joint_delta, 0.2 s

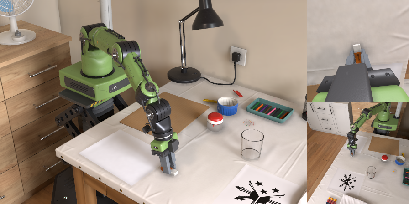R joints 23 76 -5 48 -14 44 -14, 576 -209 767, 21 1 -98, 4 -100 0, 21. Torso joints 185. Camera 1292 -1165 1708, -55 67 -49, 78 63 -1

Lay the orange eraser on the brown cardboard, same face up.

R499495499505500499500480
